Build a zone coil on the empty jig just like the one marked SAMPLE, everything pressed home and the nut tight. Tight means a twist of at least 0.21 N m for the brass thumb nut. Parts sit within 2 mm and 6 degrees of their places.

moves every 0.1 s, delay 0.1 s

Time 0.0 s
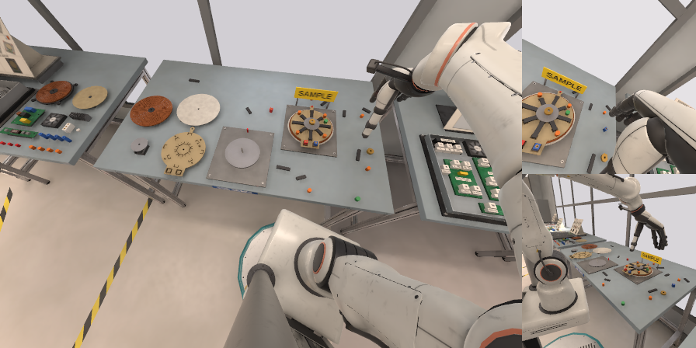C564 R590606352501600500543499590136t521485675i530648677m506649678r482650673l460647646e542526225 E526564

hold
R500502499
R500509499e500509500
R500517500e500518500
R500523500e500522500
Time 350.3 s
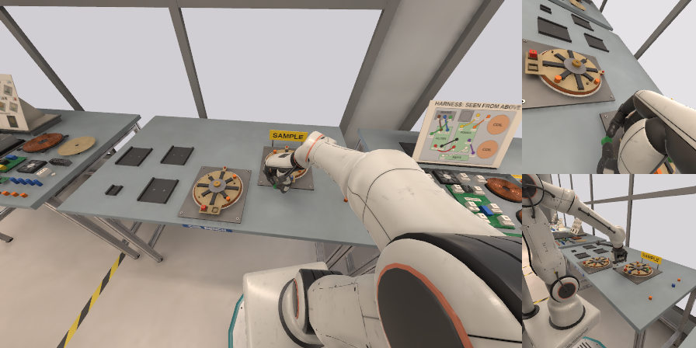C547 R511641361502600498444503583002t524549654i527581657m509564589r486561580l469559572e534533244 E492547

R479498506502513501500
R480499505502513501500
R481499504501512501500
R482499504501512500500
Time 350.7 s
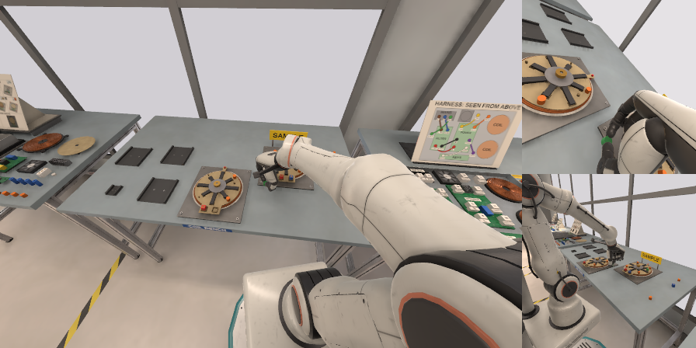C547 R503641364501600499460502592002t524549654i527581657m509564589r486561580l469559572e537533244 E492547

R484499504501512500500
R484500504501512500500
R484500504501513500500
R484500504500513500500
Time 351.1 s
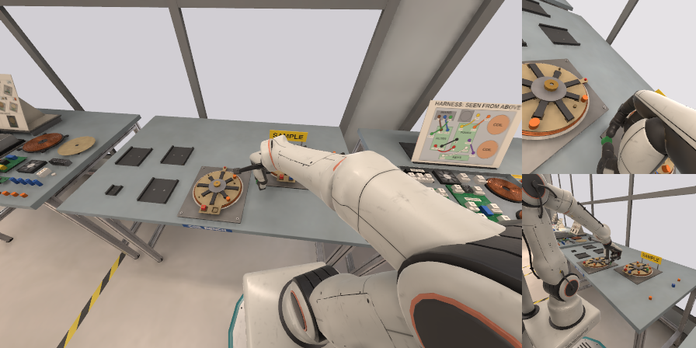C547 R495641365500600499477501597002t524549654i527581657m509564589r486561580l469559572e538533247 E492547

R484500504500513501500
R485500504501514500500
R482501503501518500500
R478502502500523500500t503514494i502486492
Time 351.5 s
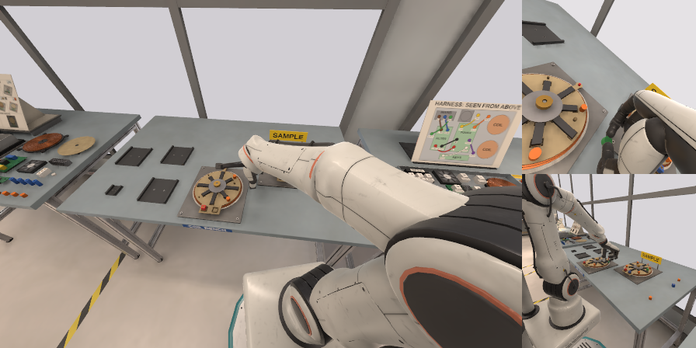C547 R487641367500600500501500600002t524549654i527581657m509564589r486561580l469559572e537532255 E492547

R476503503500525500500
R473506505500528500500
R470510508500531500500
R476513508500525499500
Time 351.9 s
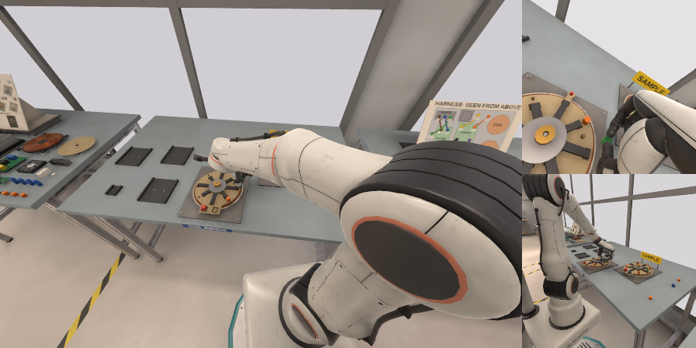C547 R476643369499600500540500591002t525549654i526581656m509564589r486561580l469559572e526532269 E492547

R484513506499516500500
R493508503499508500500
hold
hold
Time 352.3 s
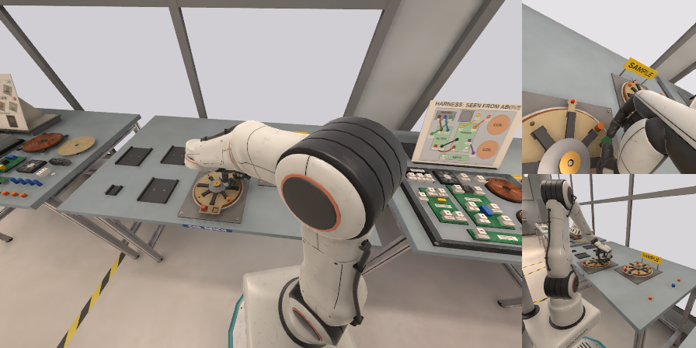C547 R470647371500600500559500581002t525549654i526581656m509564589r486561580l469559572e518534276 E492547

R502499499500499501500
hold
hold
hold
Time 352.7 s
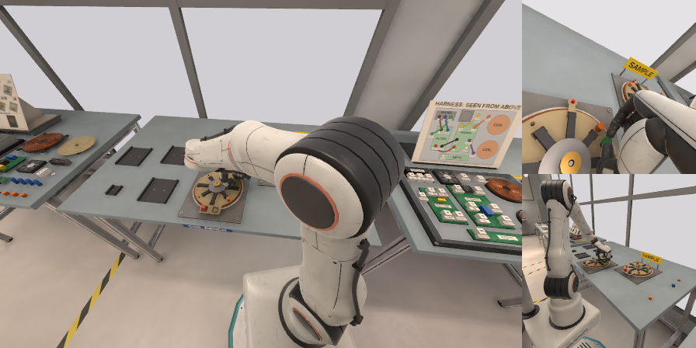C547 R470647371499600500559501581002t525549654i526581656m509564589r486561580l469559572e519534276 E492547

hold
hold
R501499499
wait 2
R501500499
R500502499500500499500
R500504499
R501504500
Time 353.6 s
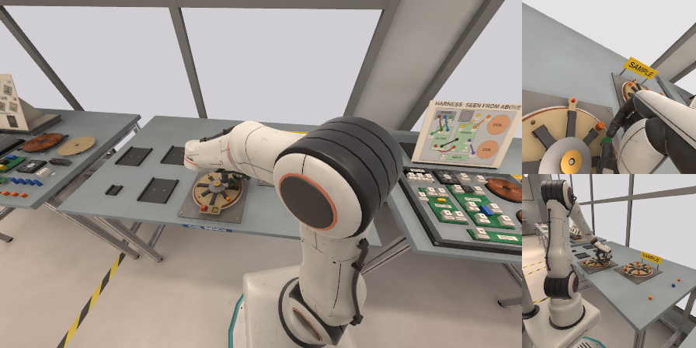C547 R470648371500600500559500581002t525549654i526581656m509564589r486561580l469559572e518535277 E492547

R502504499
R501504499
R501505500
R501504500
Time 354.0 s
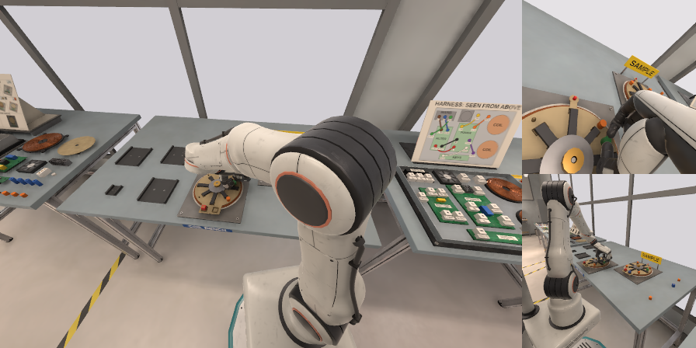C547 R470650371500600500559500581002t525549654i526581656m509564589r486561580l469559572e517535277 E492547

R501504500
Rt502513495
R501502500
R501501500
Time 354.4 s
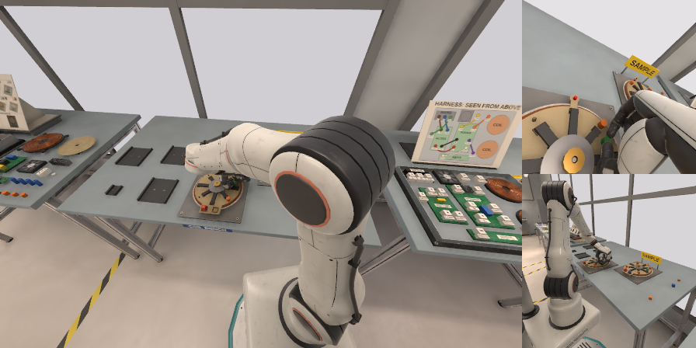C547 R470650371500600500559500581002t525549654i526581656m509564589r486561580l469559572e517535277 E492547

R501499500
R501498500
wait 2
R501499500501500500500
hold
R501498500
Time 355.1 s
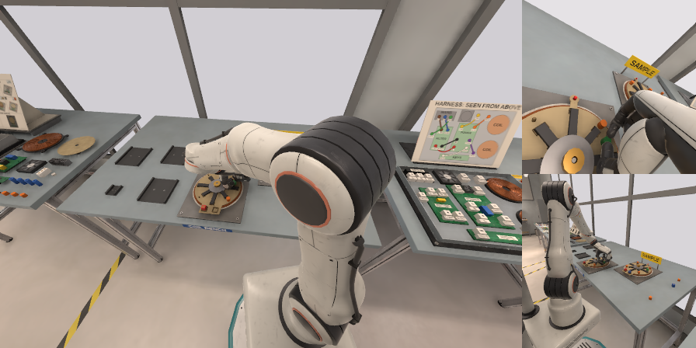C547 R470650371500600500559500581002t525549654i526581656m509564589r486561580l469559572e517535277 E492547

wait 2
R501498500t501507498i501493496
Rt500500499i500499500
Rt500499500i500501500
Rt500498500i500502500
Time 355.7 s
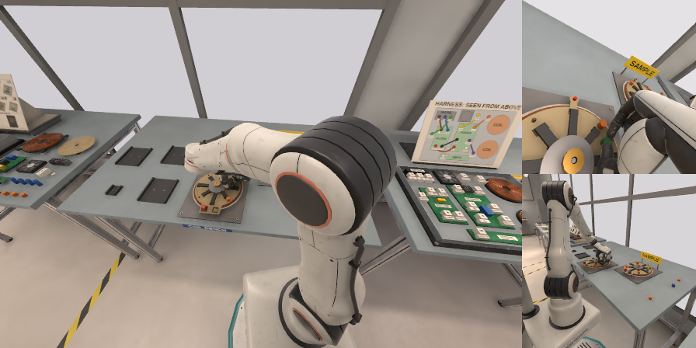C547 R470649371500600500559500581003t525549654i526581657m509564589r486561580l469559572e518535277 E492547

R501497499t500497500i500502500
R501494499499500500500t500496500i500503500
R501490499t500491500i499510500m500498506r500497504l501498503
R504488499t500494500m500497510r500496505l501496505
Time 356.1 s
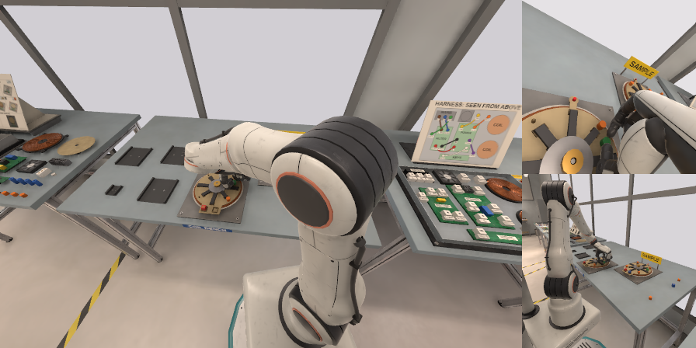C547 R470648371500600500559500581008t525545654i526584657m509564589r486561580l469559573e518534276 E492547

R515485497500498500500t500497500i499506500m500498511r500498509l501498507
R528484496500495500500m500500509r500499507l500499505
R543485500500491500500r500500506
R554486507500489500500m499500503l500500502
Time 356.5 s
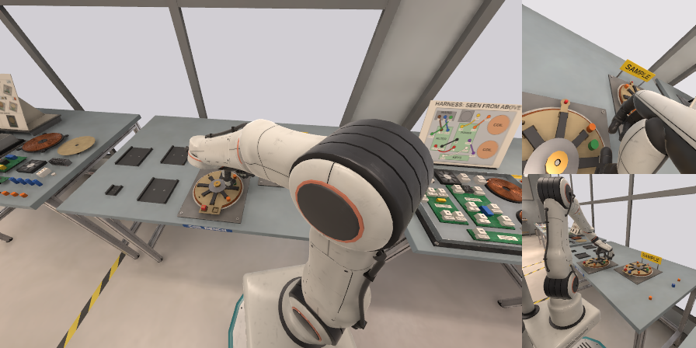C547 R478642370500600499554500584016t525540654i525592657m509562603r486557590l469556580e527532268 E492547

R558488513500489500500r500500503l501500502
R560490516501489500500m500500501l501500502
R561493515501489500500l501500502
R561494512501490500500r500500501l500500502
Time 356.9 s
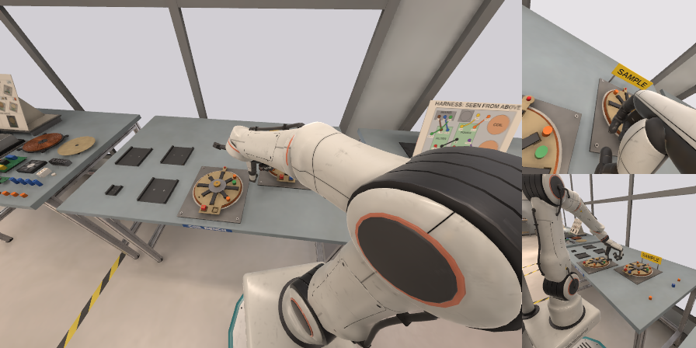C547 R499638375500600499540501592015t525540654i525593657m509561605r486557593l470556582e534532260 E492547

R560495506501491499500
R559497501501491499500m500500501
R553498497502492499500
R548500495501493499500
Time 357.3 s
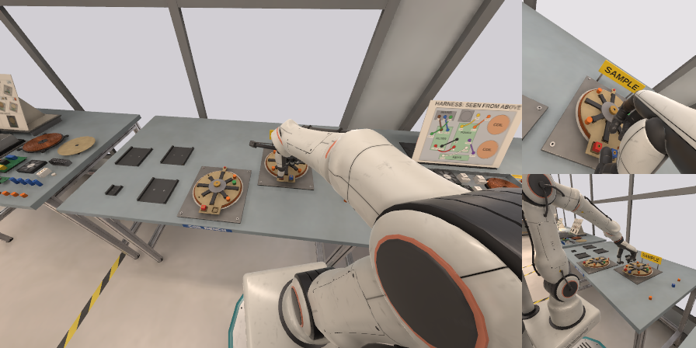C547 R528636379499600499524501597015t525540654i525593657m509561605r486557594l469556584e534532250 E492547

R545500493501494499500
R542502491501494499500
R541504490501494499500
R540505489500494499500
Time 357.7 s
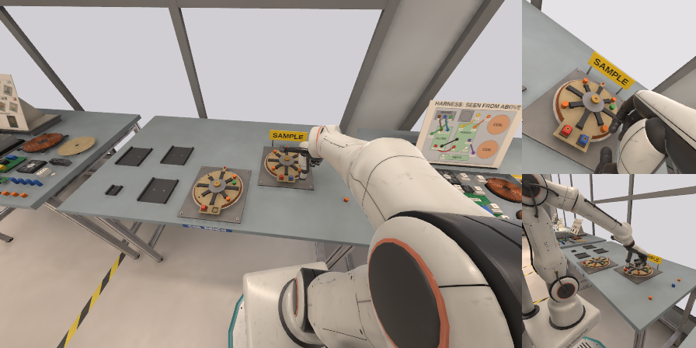C547 R547637376500600501514499599015t525540654i525593657m509561606r486557594l469556584e531532249 E492547

R540505487500494499500
R540506485500493499500
R541508483499493499500
R542509480499493499500
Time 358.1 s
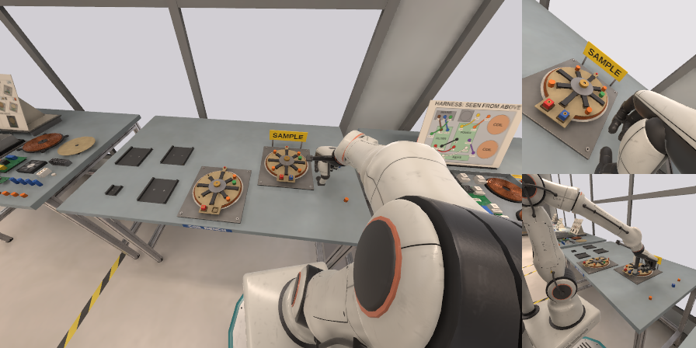C547 R564639370500600501504499600015t525540654i525593657m509561606r486557594l469556584e530532252 E492547

R544510477500492499500
R544513473500491499500
R543515471499490499500
R534513476499492500500
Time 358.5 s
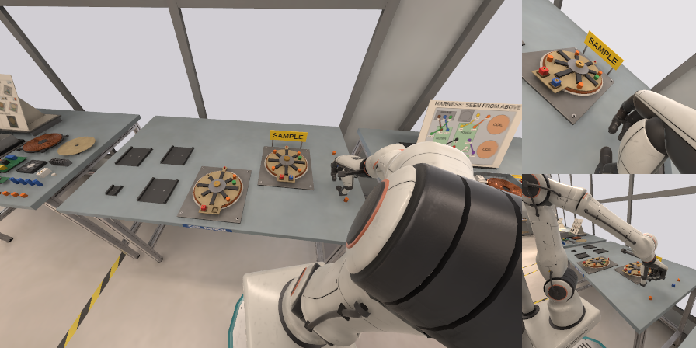C547 R583644360500600502491498600015t525540654i525593657m509561606r486557594l469556584e532532259 E492547

R522510483499495500500
R510507491498497499500
hold
R500500500499500499500
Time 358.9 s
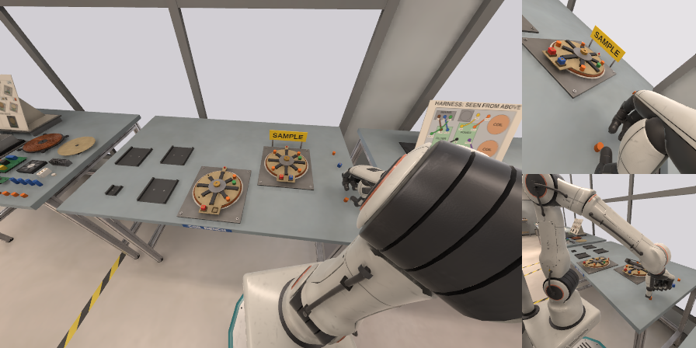C547 R591648354500600501484499599015t525540654i525593657m509561606r486557594l469556584e536532262 E492547

R499499500
hold
R499504500
R499509501
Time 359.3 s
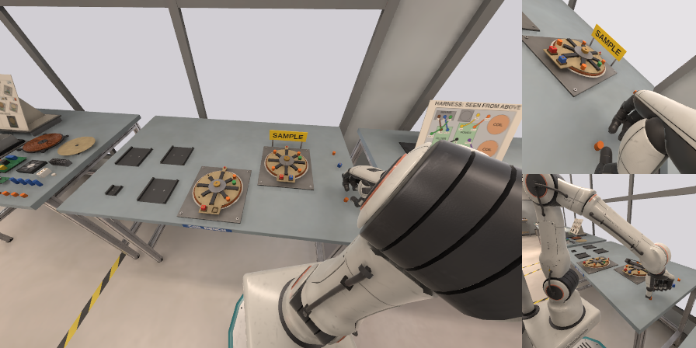C547 R591648354501600501484499599015t525540654i525593657m509561606r486557594l469556584e536532262 E492547

R499512501499500500500
R498512500
R499510500
R499509500
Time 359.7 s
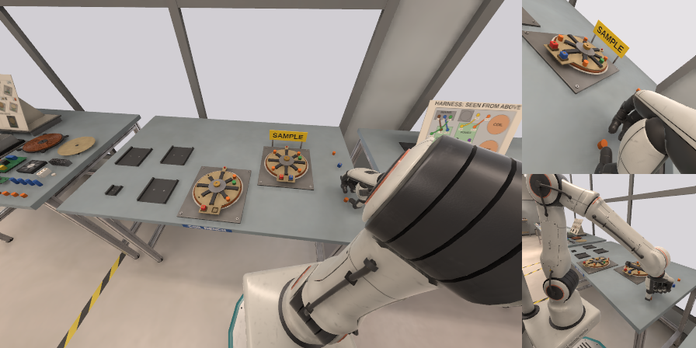C547 R591653354501600500484500599015t525540654i525593657m509561606r486557594l469556584e538532265 E492547

R500508500
R500506500
R500503500
hold
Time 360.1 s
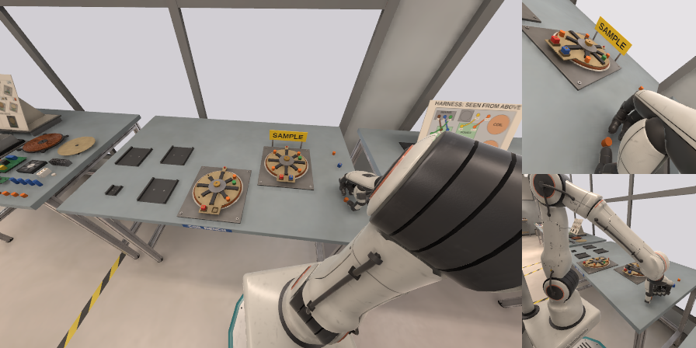C547 R591656354500600500484500599015t525540654i525593657m509561606r486557594l469556584e540532266 E492547

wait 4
R499500500
hold
R499500500
hold
hold
Rt500502500i500498500
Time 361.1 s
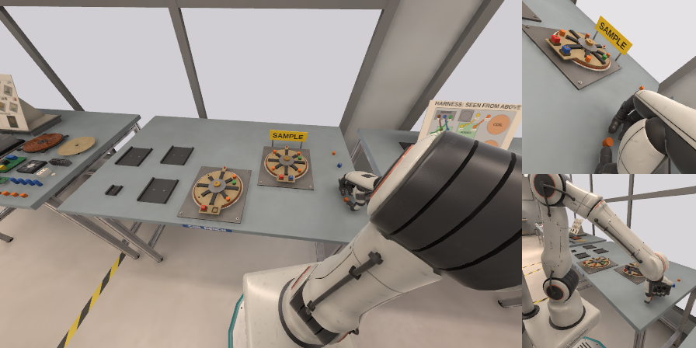C547 R591657354501600500484500599015t525540654i525593657m509561606r486557594l469556584e540532266 E492547

Rt499505500i500495500
Ri500495500
Rt500503500i501495500
Ri501495500
Rt500502500i500495500
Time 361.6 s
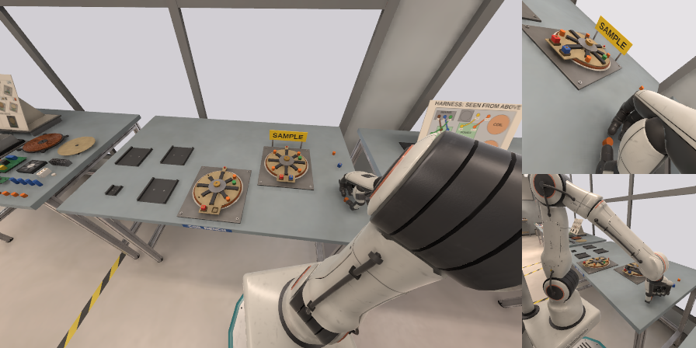C547 R591657354501600500484500599007t524545654i525587657m509561606r486557594l469556584e540532266 E492547

Rt500503500i500495500
Rt500504500i500495500
Rt500504500i501494499
Rt501503498i501496497m500500499r500500499
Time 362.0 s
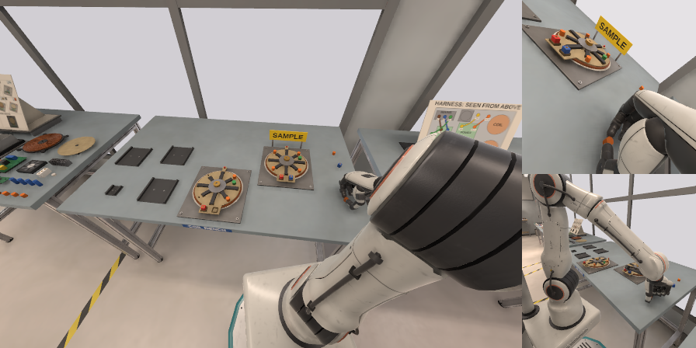C547 R591657354501600500484500599002t524548655i525582658m509561606r486557594l469556584e540532266 E492547

Rt501508496i502491495m500500496r500500496l501500497
Rt502514493i503487492m500499495l501501496
Rm500500495r500500496
Rt502514494i502486493m500500495r500500496l501501496
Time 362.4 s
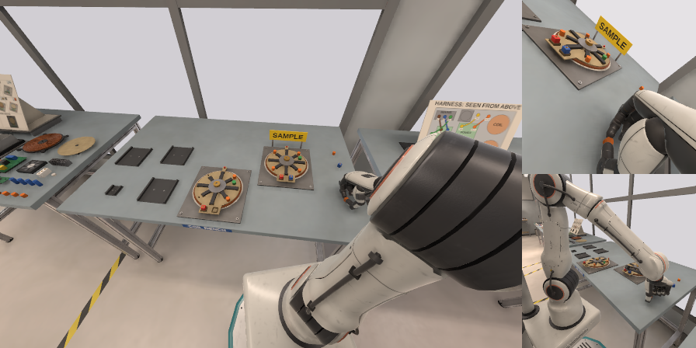C547 R591657354501600500484500599000t524549654i527580656m509561601r486557590l470556581e540532266 E492547

Rm500500495r500500496
Rt502514494m500500496r500501496l500501497
Rm500500496r500501496l500501497
Rm500500496r500501496l500501497
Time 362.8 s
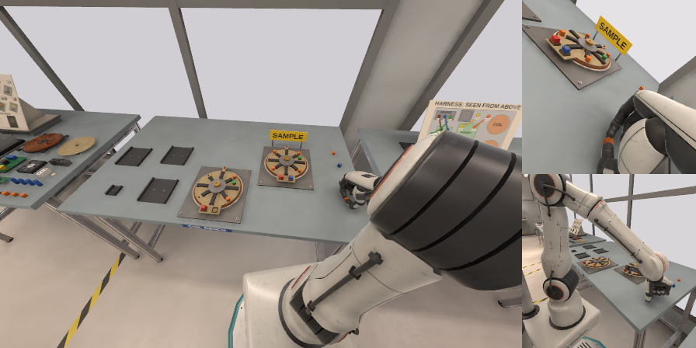C547 R591657354501600500484500599000t524549654i526580656m509561595r486558585l470558577e540532266 E492547

R499498500
R498496501m500501497r499501497l500501497
R491489506
R483483514m500502498r499502498
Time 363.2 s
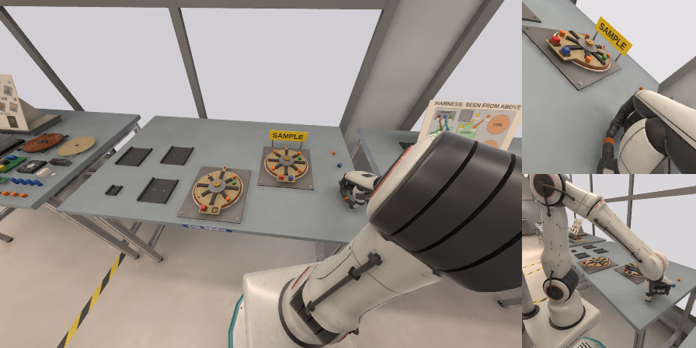C547 R590656355500600500485500599001t524549654i526580656m509562591r486559581l469559573e538532265 E492547

R470478523
R458476530
R450476531
R446478529500500500500
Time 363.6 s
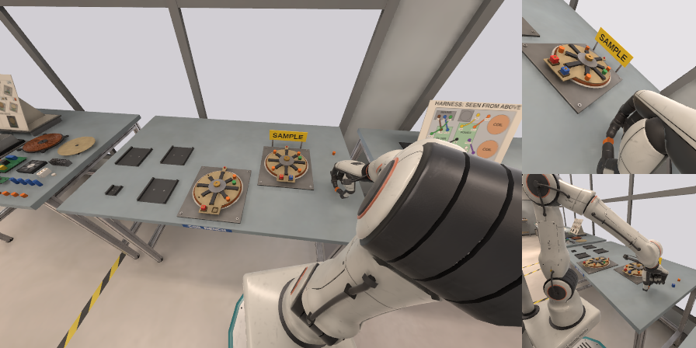C547 R575646365501600499485501599001t524549654i526580656m509564589r485560580l469559572e533532259 E492547

R444480525
R443481522
R440484519
R438488516
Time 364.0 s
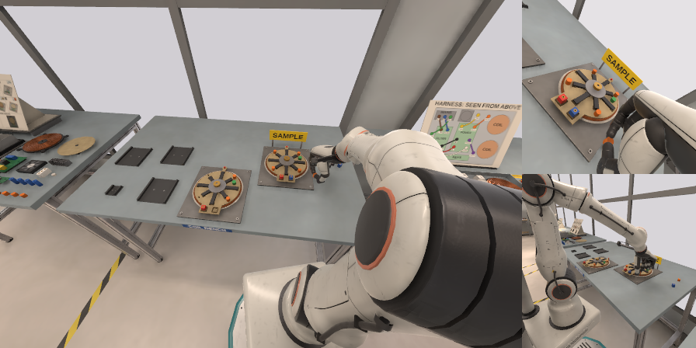C547 R551638376502600499485502599001t524549654i526580656m509564589r485560580l469559572e532532254 E492547

R438493511
R436496506
R436498500
R436498494
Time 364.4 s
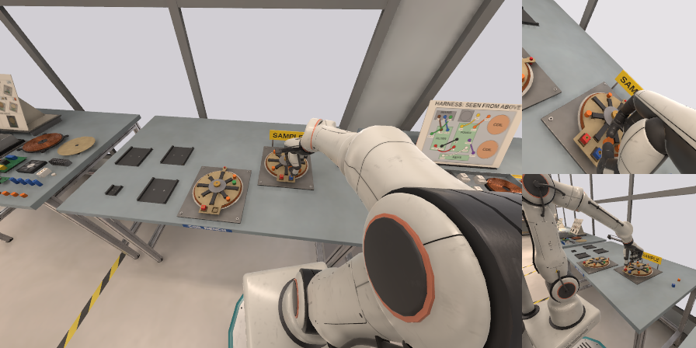C547 R523635380502600499485501599001t524549654i526580656m509564589r485560580l469559572e534532253 E492547

R437499488
R437500484
R438502481
R440502478
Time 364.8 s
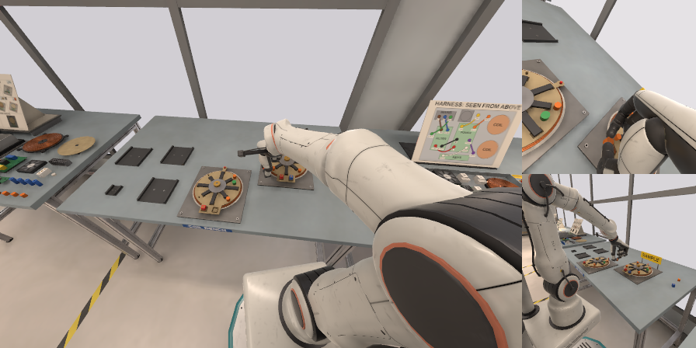C547 R496635375502600500485500599001t524549654i526580656m509564589r485560580l469559572e537532253 E492547

R441504474
R443504471
R445506468
R445507467500499501500
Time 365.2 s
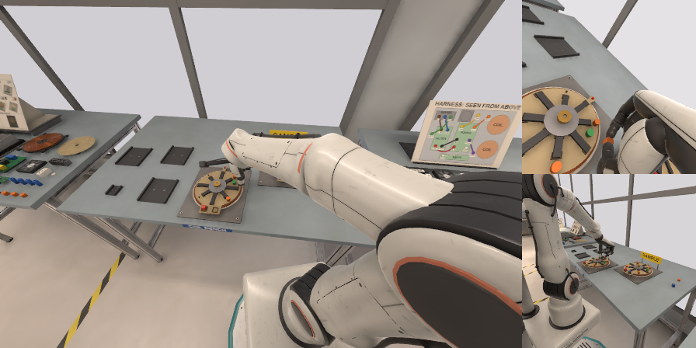C547 R471636363501600500485500599001t524549654i526580656m509564589r485560580l469559572e537532256 E492547

R445509474
R443511483
R446516492
R454519497
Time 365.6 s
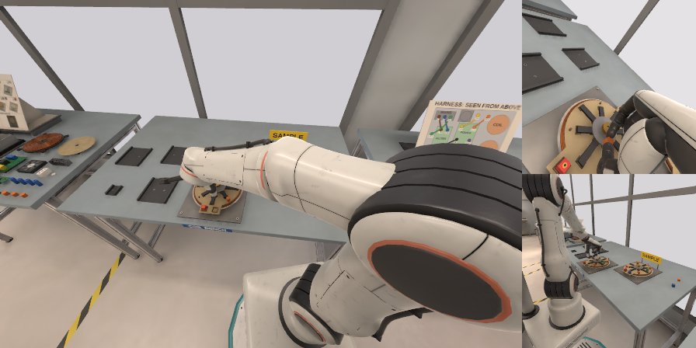C547 R446640353501600501485499599001t524549654i526580656m509564589r485560580l469559572e527532265 E492547

R468517499
R482513500
R493507501
hold
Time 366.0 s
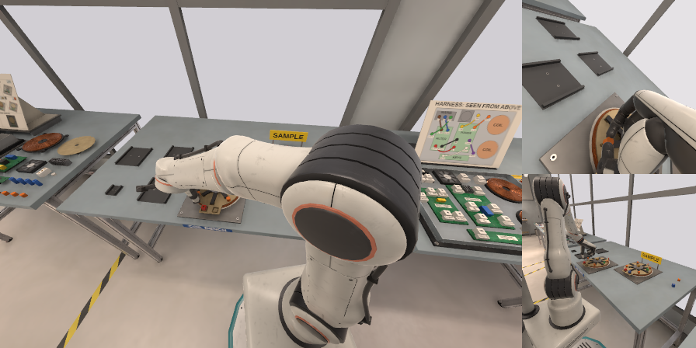C547 R434647353501600500484500599001t524549654i526580656m509564589r485560580l469559572e518534271 E492547

hold
hold
R502500500500500501500
hold
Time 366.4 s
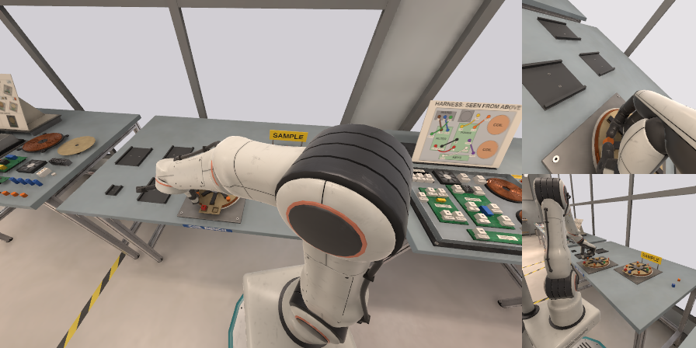C547 R433647353500600500484500599001t524549654i526580656m509564589r485560580l469559572e519533271 E492547

hold
R502500499
R503501499
R503503499
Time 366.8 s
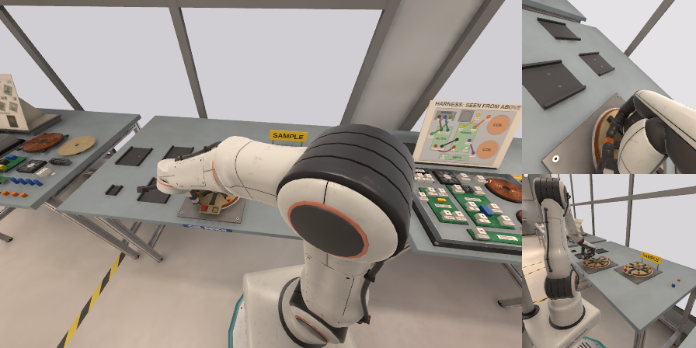C547 R434648353500600500484500599001t524549654i526580656m509564589r485560580l469559572e519533270 E492547

R502504499
R501504499
R501504500
R501505500
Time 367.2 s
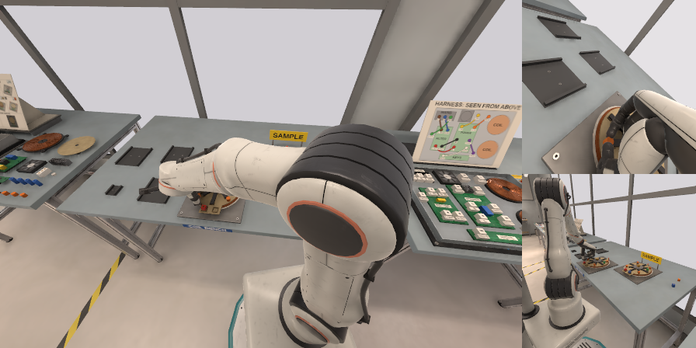C547 R434649353500600500484500599001t524549654i526580656m509564589r485560580l469559572e518534271 E492547

R501504500
R501503499t503515494i502487494r500501499
hold
R501500499
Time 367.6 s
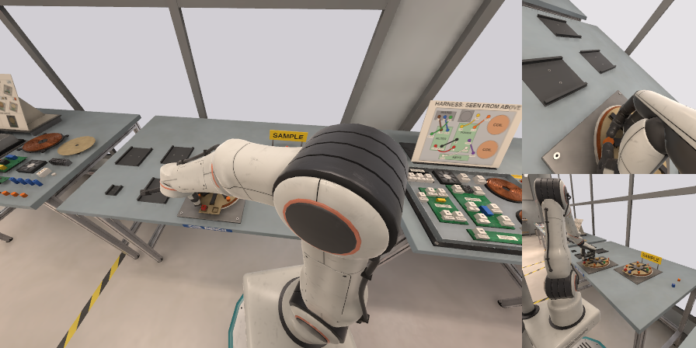C547 R434651353500600500484500599001t524549654i526580656m509564589r486560580l469559572e518534271 E492547

R501499500
R501498500
R501497500
hold
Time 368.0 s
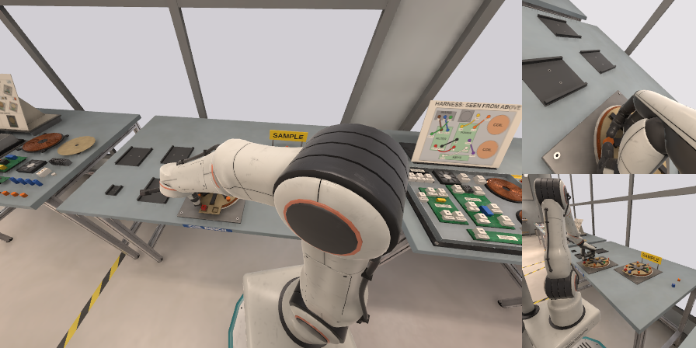C547 R434650353500600500484500599001t525549654i526580657m509564589r486561579l469559572e518534271 E492547

hold
Rt502513494i502489494
Rt501505498i501495498
Rt500499500i500501500
hold
Rt500499500i500502500
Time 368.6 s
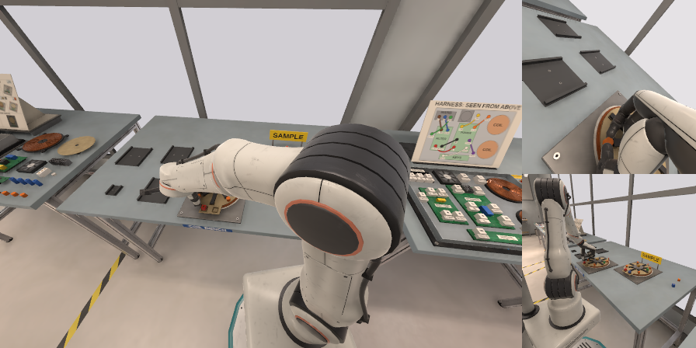C547 R434650353500600500484500599004t524547655i526582657m509564589r486561579l469559572e518534271 E492547

Rt500499499i499502499
Rt500496499i499505499m500500501r500500501l500500501
Rt500491499i499510499m500499507r500496504l500499502
Rt500493500m500499508r500497509l501497508
Rt500498500m500500509r500499506l501498505
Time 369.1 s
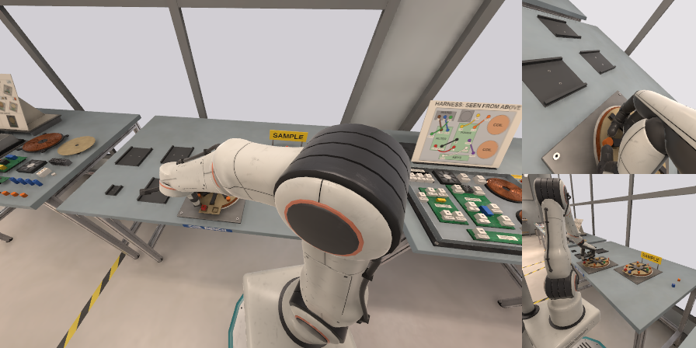C547 R434650353500600500484500599015t524540654i525590656m509563594r486558582l469558574e518534271 E492547

Rm500500508r500500504l502497505
Rm499499507r500500503l501498504
hold
R502498499m500500502r500500503l500500502
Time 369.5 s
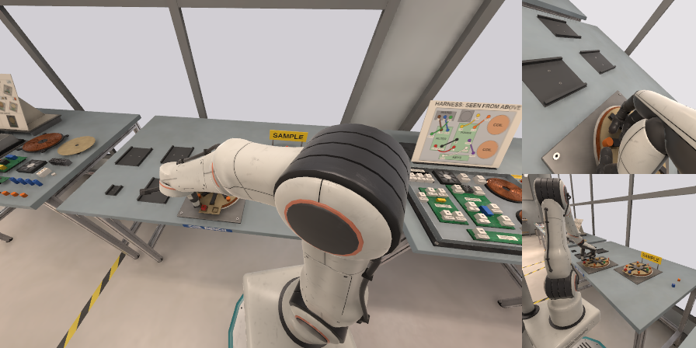C547 R434650353500600500484500599016t524540654i524593656m509562604r486557590l470554581e518534271 E492547

R502495499r500500503l500501502
R501491500r500500503
R501487500l500501502
R509484503
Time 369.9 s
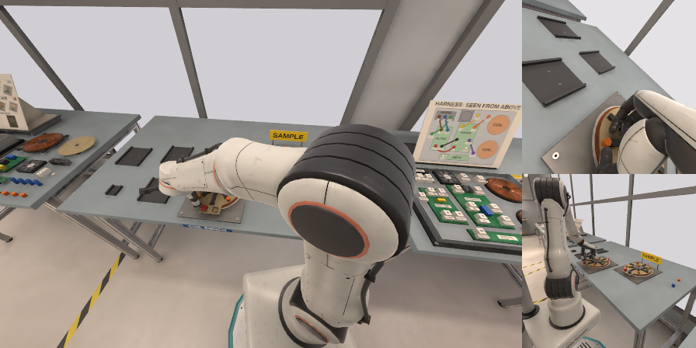C547 R434647353500600500484500599016t524540654i524593656m509562605r486557593l470555584e520533270 E492547

R519481508
R534482516
R547482522
R555486524
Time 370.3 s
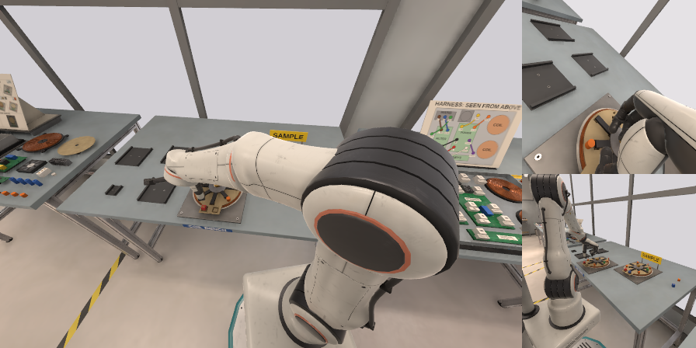C547 R445640358500600500484500599016t524540654i524593656m509562605r486557594l469556585e529532265 E492547

R557490525
R557494525
R558494526
R557494526
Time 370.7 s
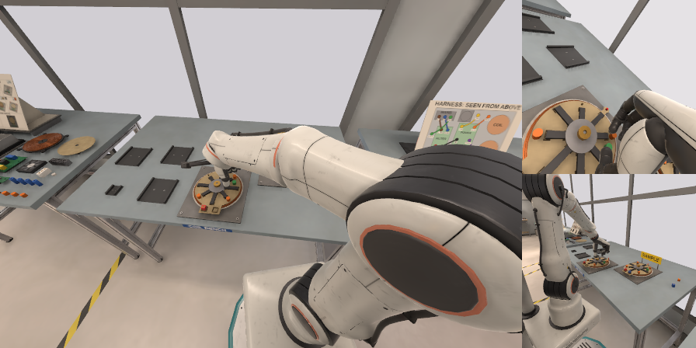C547 R469636369499600500484500599016t524540654i524593656m509562605r486557594l469556585e535532259 E492547

R557495526
R558496526
R558497526
R557498526
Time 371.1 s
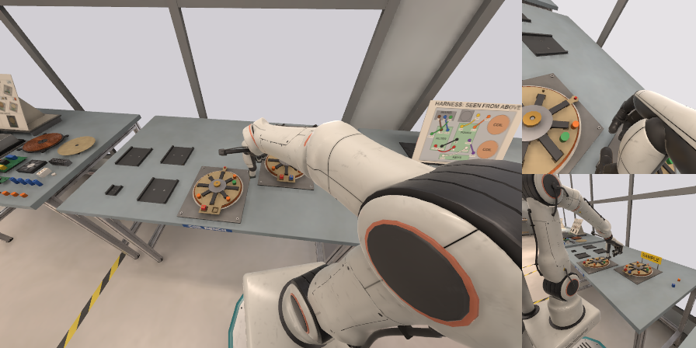C547 R493634381499600500484500599016t524540654i524593656m509562605r486557594l469556585e534532259 E492547

R558498526
R558499526
R558499526
R557500525
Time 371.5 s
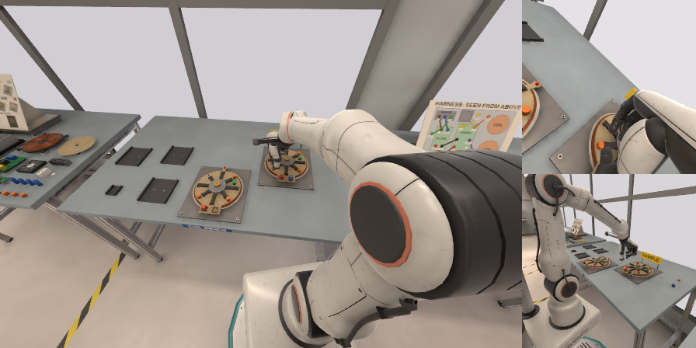C547 R518634392499600500484500599016t524540654i524593656m509562605r486557594l469556585e534532266 E492547

R557501526
R557504526
R557506525
R556508525
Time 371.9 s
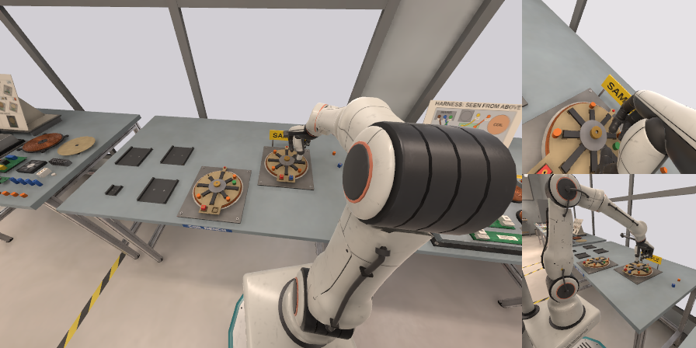C547 R540634403499600500484500599016t524540654i524593656m509562605r486557594l469556585e536533276 E492547

R556509525
R555510525
R556511525
R556512525
